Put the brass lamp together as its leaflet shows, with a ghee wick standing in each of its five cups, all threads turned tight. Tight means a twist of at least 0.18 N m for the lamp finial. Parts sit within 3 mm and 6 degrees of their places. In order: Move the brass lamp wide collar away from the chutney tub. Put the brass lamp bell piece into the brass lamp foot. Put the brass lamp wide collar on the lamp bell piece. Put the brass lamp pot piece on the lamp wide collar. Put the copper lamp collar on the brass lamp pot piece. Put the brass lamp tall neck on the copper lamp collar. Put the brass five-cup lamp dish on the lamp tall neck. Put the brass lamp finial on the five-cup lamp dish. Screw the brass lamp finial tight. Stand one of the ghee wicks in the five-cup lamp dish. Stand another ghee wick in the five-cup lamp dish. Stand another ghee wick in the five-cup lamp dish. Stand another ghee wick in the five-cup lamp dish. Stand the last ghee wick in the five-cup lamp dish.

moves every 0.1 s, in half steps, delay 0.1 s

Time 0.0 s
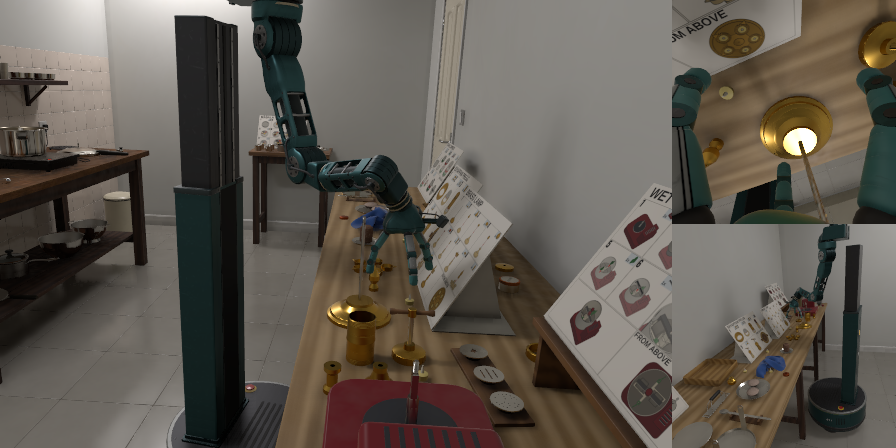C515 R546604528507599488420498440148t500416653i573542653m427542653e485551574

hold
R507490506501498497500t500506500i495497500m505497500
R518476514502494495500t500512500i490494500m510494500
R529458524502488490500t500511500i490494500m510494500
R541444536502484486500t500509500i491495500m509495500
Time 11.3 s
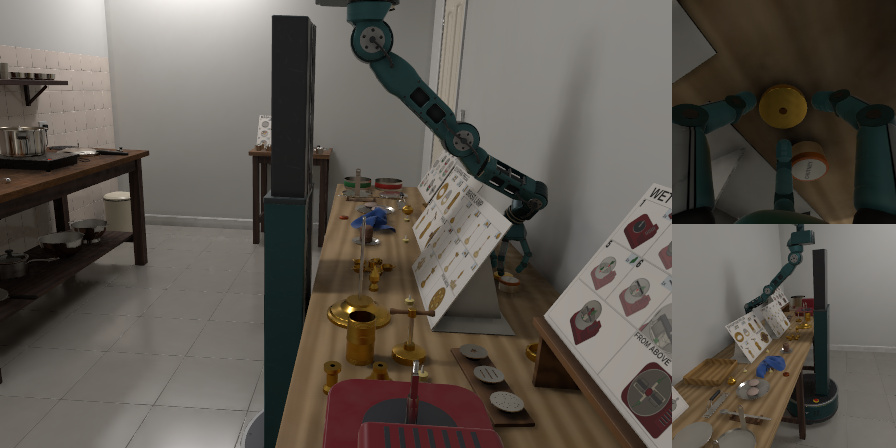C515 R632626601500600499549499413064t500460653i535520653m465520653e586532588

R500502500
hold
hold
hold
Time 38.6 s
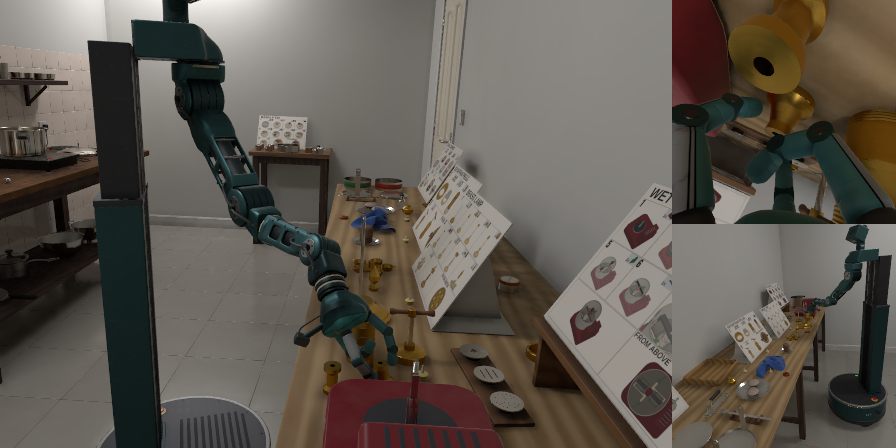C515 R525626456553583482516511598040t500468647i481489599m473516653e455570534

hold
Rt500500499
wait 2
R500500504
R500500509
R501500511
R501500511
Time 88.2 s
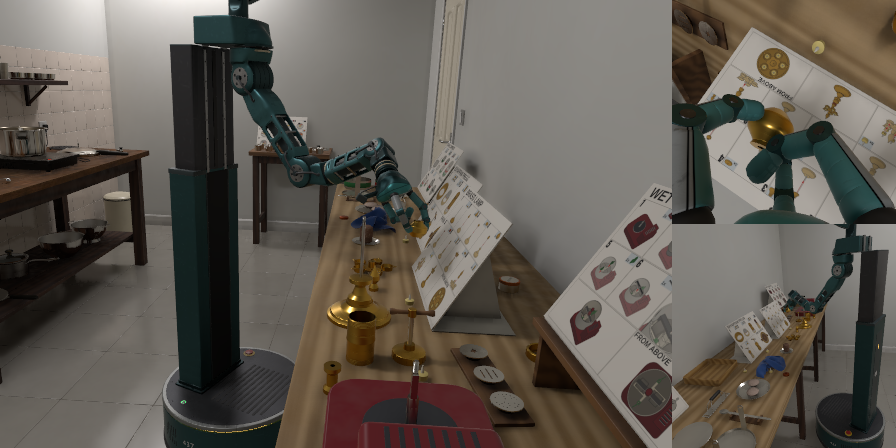C515 R552587555541584465525527593043t500470643i481489599m468519656e481564626

R462456480510512493500
R451446481514512493500
R439440483517506494500
R431440484515500495500
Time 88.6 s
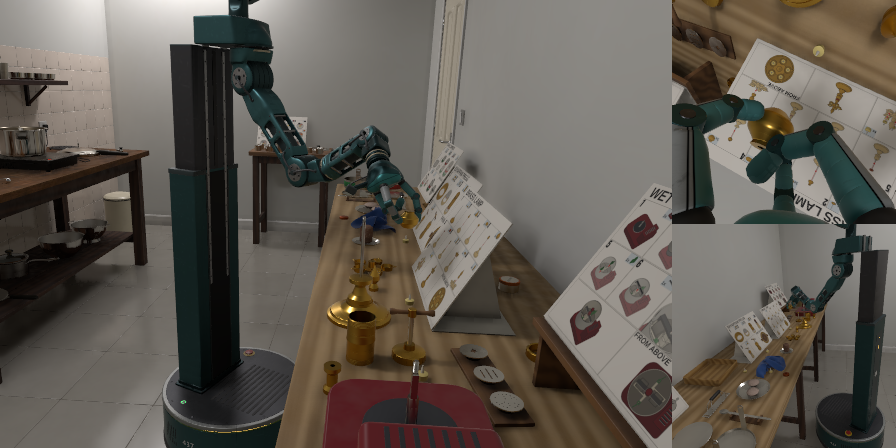C515 R543577551542585469534517592043t500470643i481489599m468519656e479562621

R425442482509494496500
R424446481503492496500
R429454481
R438462481498498496500
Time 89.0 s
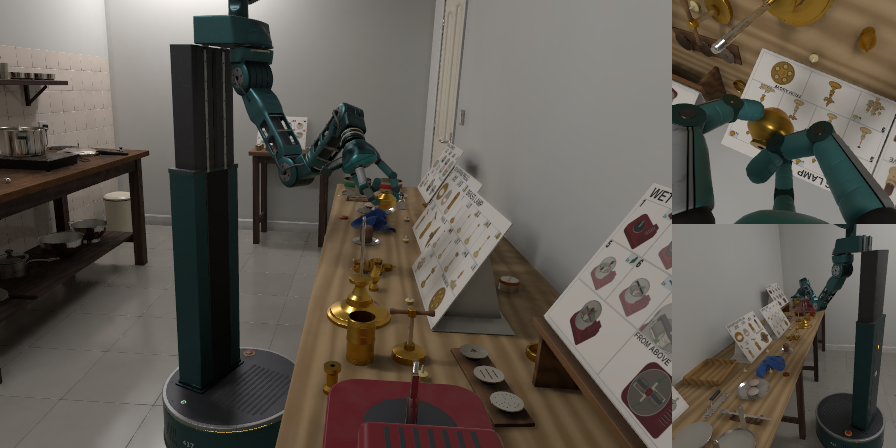C515 R527565547545586475531511594043t500470643i481489599m468519656e473562614

R452472483497500495500
R466482490500502496500
R484490494
hold
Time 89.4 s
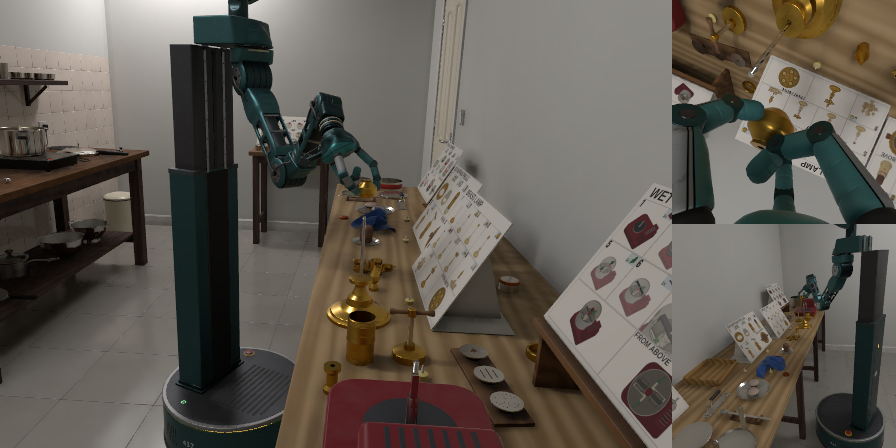C515 R518560544548584475531511594043t500470643i481489599m468519656e470562612

hold
hold
R498504487
R497510470
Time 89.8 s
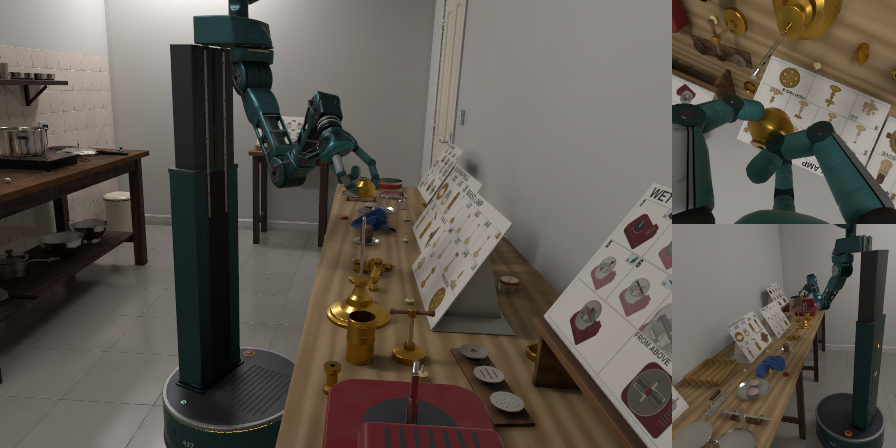C515 R518560544548584475532510594043t500470643i481489599m468519656e469562611

R497514457
R500518453
R499516461
R500508471497500499500
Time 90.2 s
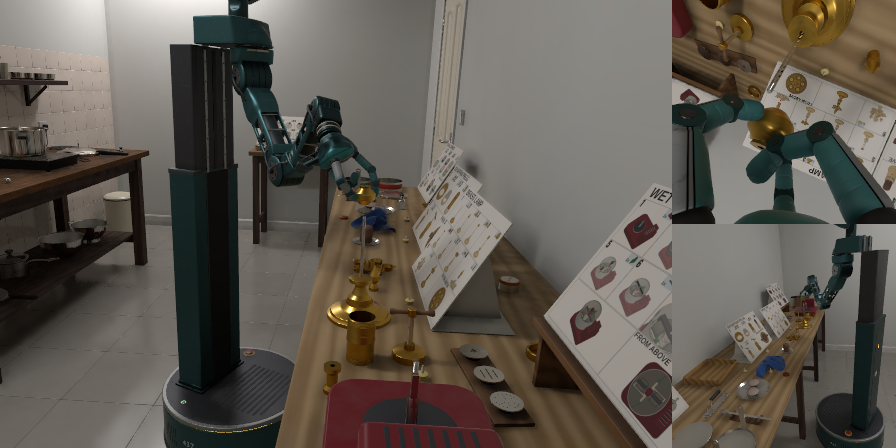C515 R518564534548584475531510594043t500470643i481489599m468519656e468560607

R499502485
hold
hold
hold
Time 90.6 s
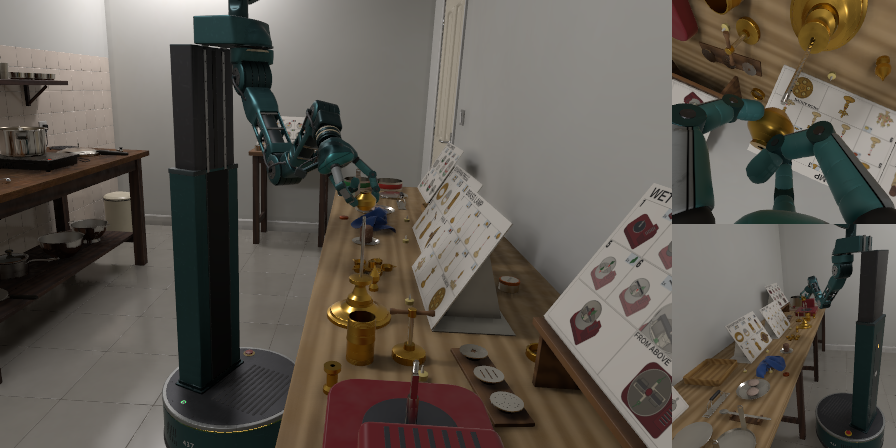C515 R518565531548584474531511594043t500470643i481489599m468519656e468559607

R499510503
R501518502
R501520502
R500514500
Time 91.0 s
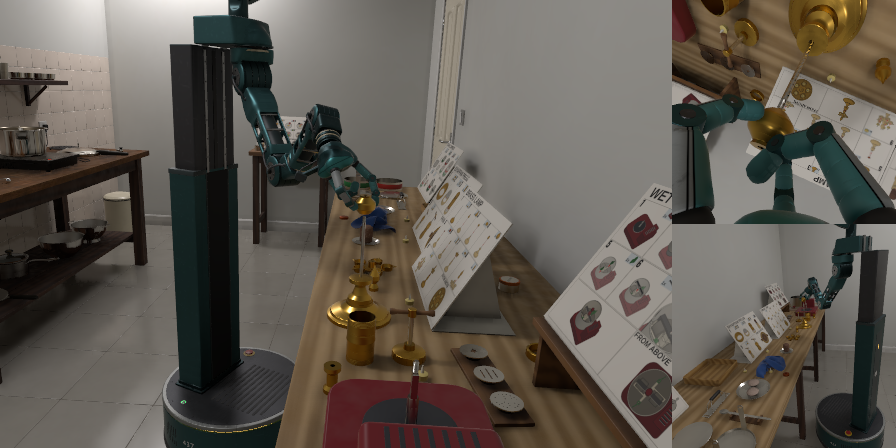C515 R518568531548584474531511594043t500470643i481489599m468519656e467561608

R498512501
R498510501
R498506501
hold
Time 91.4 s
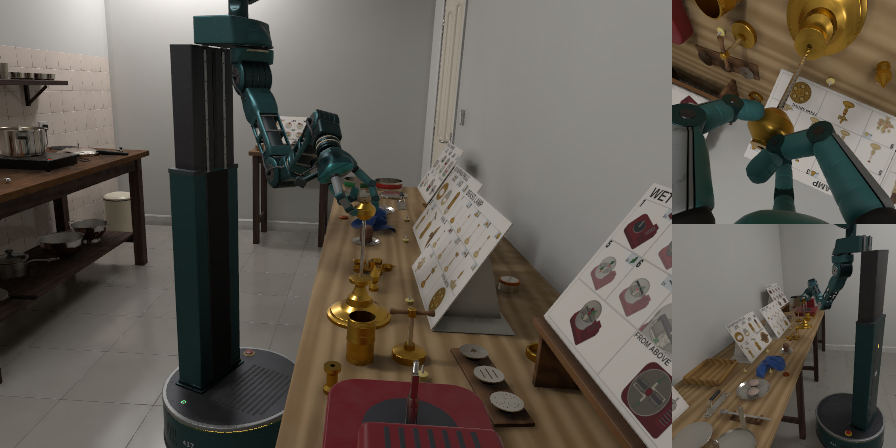C515 R518571531548584474532511594043t500470643i481489599m468519656e467562609

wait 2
R501498502
R501502502
R500518500
R498536501
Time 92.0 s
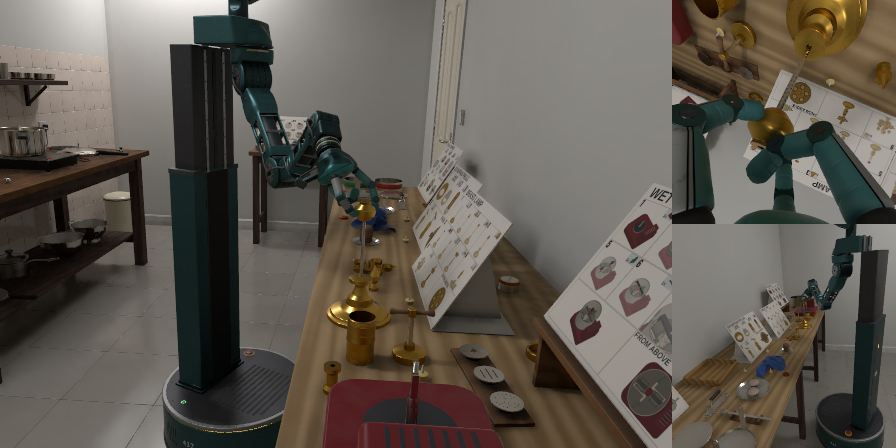C515 R518573531548584474531511594043t500470643i481489599m468519656e466563610

R498548501
R498554501
R500558500
R501558502
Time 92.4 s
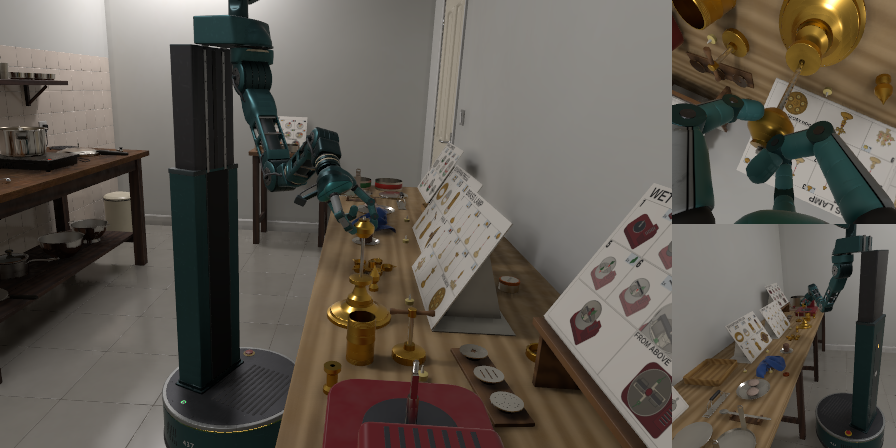C515 R518585531548584474531511594043t500470643i481489599m468519656e464566613

R501558502
R499558503
R498552501
R498548501
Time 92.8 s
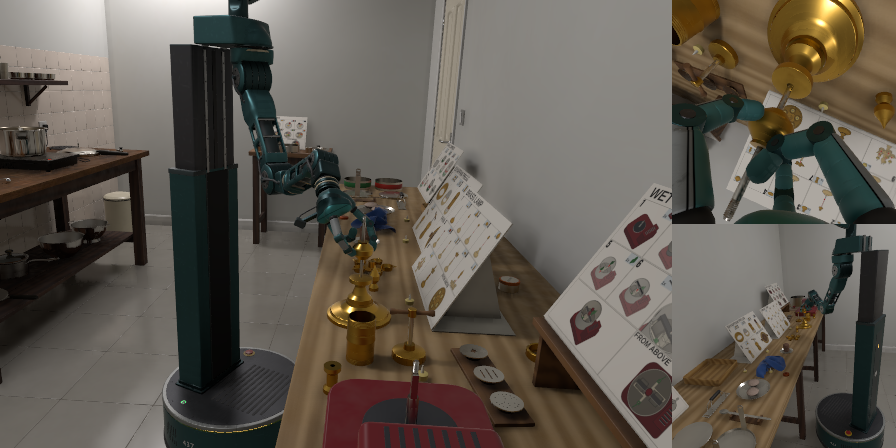C515 R518598531548584475531511594043t500470643i481489599m468519656e462569617

R498538501
R499528503
R498522501
R500518500
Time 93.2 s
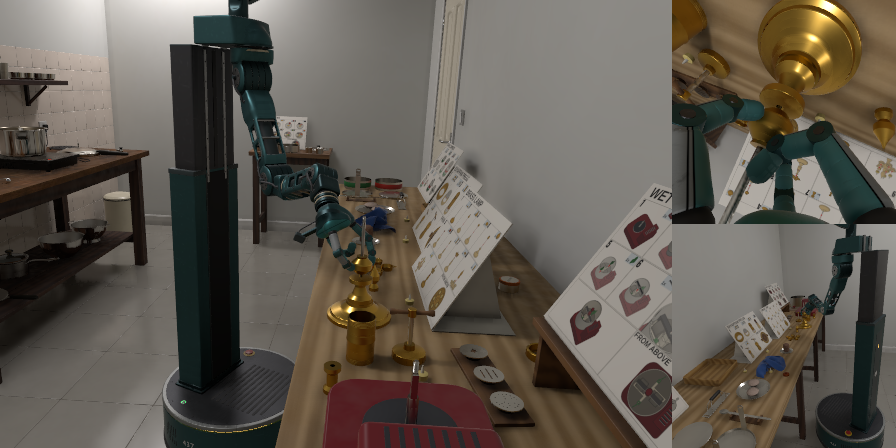C515 R518605531548584474531511594043t500470643i481489599m468519656e461570618

R500508500
hold
R499500503
hold
Rt500490502m495503500
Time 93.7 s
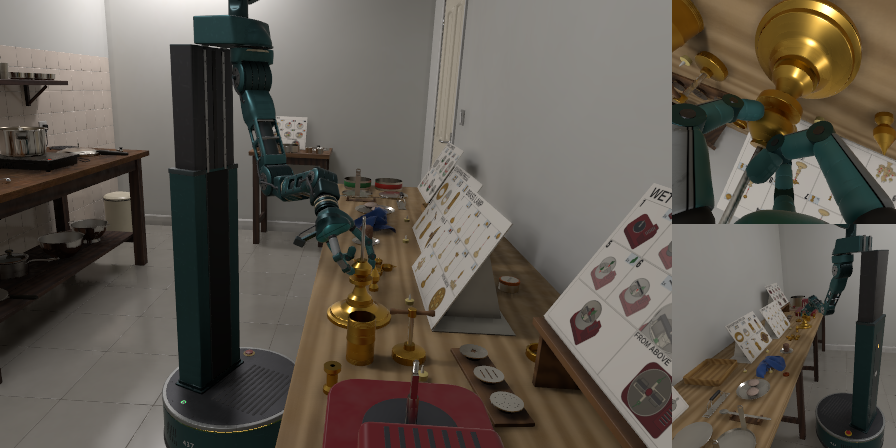C515 R518606531548584474532511594043t500470643i481489599m468519656e461570618

Rt500477505m492504498
Rt500475505m493504497
R500502500t500484503m493504497
Rt500500501m498501498
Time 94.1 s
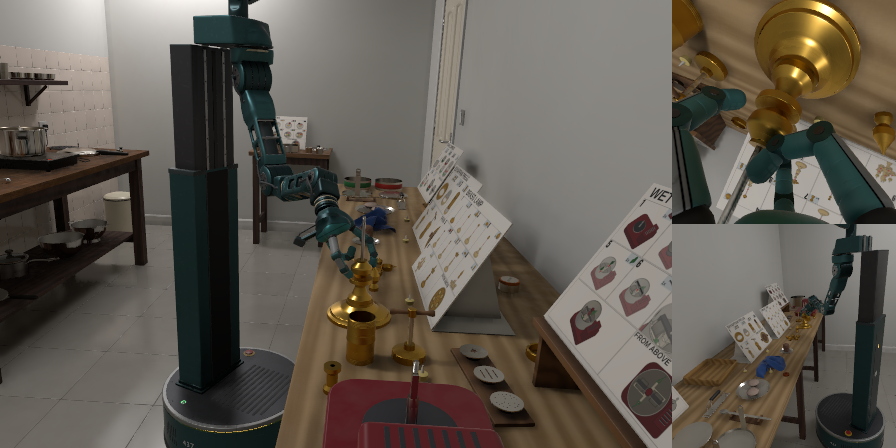C515 R518606532548584474532511594064t500446648i481489599m461523653e461570618

Rt500508500m501500499
Rt500509500m502499500
Rt500506499
Rt500504498
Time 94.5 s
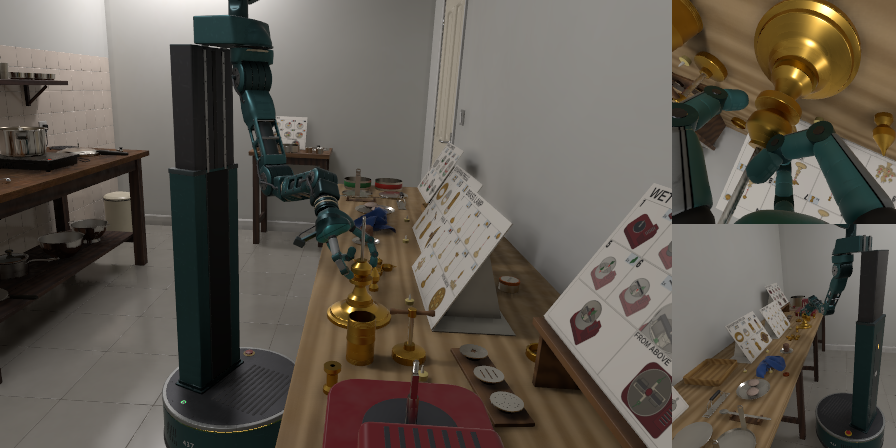C515 R518606532548584474532511594058t500454648i481489599m461522652e461570618

hold
hold
hold
R493492508
R483486519
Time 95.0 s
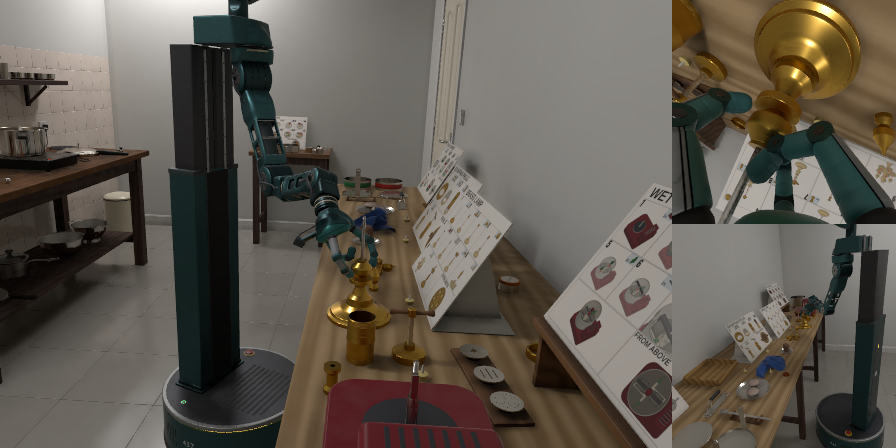C515 R517606532548584474531511594056t500457646i481489599m461522653e460571619

R476482525
R474482528
R478484524
R484488518
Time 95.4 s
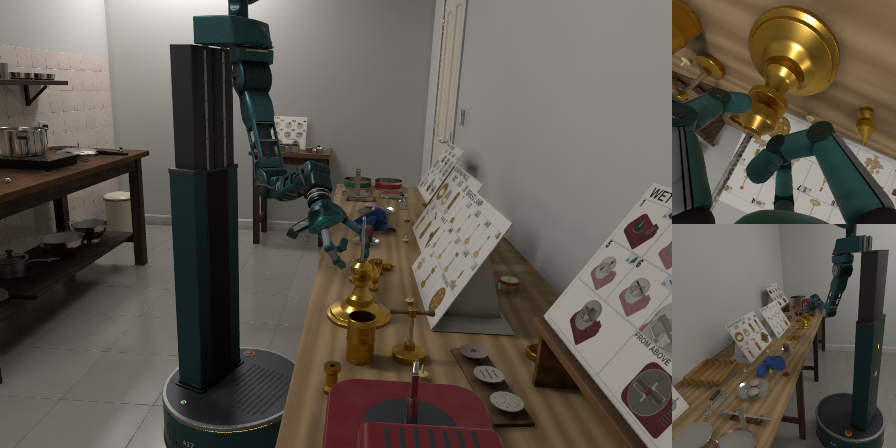C515 R512602538548584474532511594056t500457646i481489599m461522653e457574624

R492494511
hold
hold
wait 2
R506502522501498502500t500474507i533519548m505497500
